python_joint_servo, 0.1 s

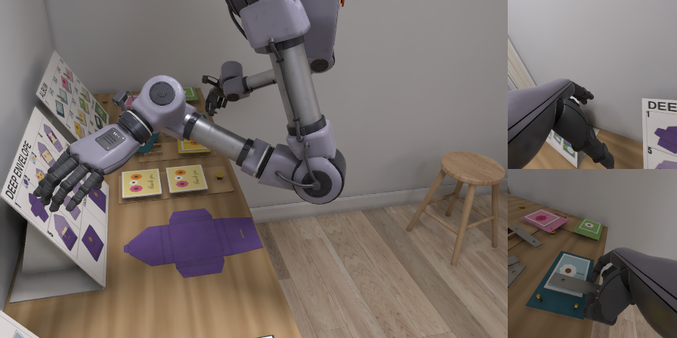R joints -21 31 86 -7 -44 100, 350 -540 39, 29 15 -94, 32 -95 -6, 10, tips 16 28 109, 22 61 110, 5 45 65, -12 42 57, -28 40 52. L joints -27 6 138 -43 -74 78, 329 401 300, 45 18 -87, -30 -89 -34, 96, tips 15 12 123, 26 -105 124, 5 -106 125, -16 -106 122, -40 -102 103. Torso joints 683. Base. Camera -97 1023 752, 15 -85 -50, -98 -19 3
right.servo_j([-0.367, 0.540, 1.506, -0.119, -0.764, 1.737])
right.gripper.move(0.010)
right.move_thumb(0.016, 0.028, 0.109)
right.move_index(0.022, 0.061, 0.110)
right.move_middle(0.005, 0.045, 0.065)
right.move_ring(-0.012, 0.042, 0.057)
right.move_little(-0.028, 0.040, 0.052)
left.servo_j([-0.472, 0.100, 2.401, -0.755, -1.284, 1.359])
left.gripper.move(0.096)
left.move_thumb(0.015, 0.012, 0.123)
left.move_index(0.026, -0.105, 0.124)
left.move_middle(0.005, -0.106, 0.125)
left.move_ring(-0.016, -0.106, 0.122)
left.move_little(-0.040, -0.102, 0.103)
torso.move(0.683)
base.move(0.000, 0.000, 0.000)

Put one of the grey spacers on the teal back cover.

right.servo_j([-0.353, 0.493, 1.507, -0.202, -0.779, 1.747])
right.gripper.move(0.000)
right.move_thumb(0.016, 0.032, 0.107)
right.move_index(0.022, 0.056, 0.107)
right.move_little(-0.027, 0.040, 0.052)
left.servo_j([-0.473, 0.110, 2.402, -0.751, -1.288, 1.364])
base.move(0.000, 0.000, -0.001)
